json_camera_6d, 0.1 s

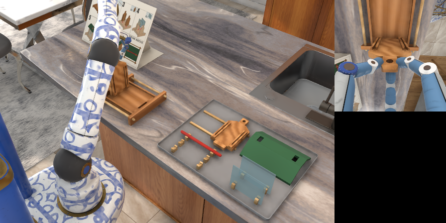R -217 -219 1488, 0 74 68, -93 24 -26, 17, tips 0 -22 145, 18 10 146, -6 4 140. Base. Camera 1941, 0 -74 -67
{"arm": {"position": [-0.217, -0.219, 1.488], "rotation": [0.356, 0.633, -0.687, -0.934, 0.241, -0.262], "gripper": 0.017, "thumb": [0.000, -0.022, 0.145], "index": [0.018, 0.010, 0.146], "middle": [-0.006, 0.004, 0.140]}, "base": [0.000, 0.000, 0.000]}

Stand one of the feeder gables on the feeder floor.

{"arm": {"position": [-0.216, -0.217, 1.489], "rotation": [0.356, 0.635, -0.686, -0.934, 0.238, -0.265], "gripper": 0.002, "thumb": [0.000, 0.003, 0.131], "index": [-0.007, -0.018, 0.122], "middle": [0.001, -0.001, 0.135]}, "base": [0.000, 0.000, 0.000]}
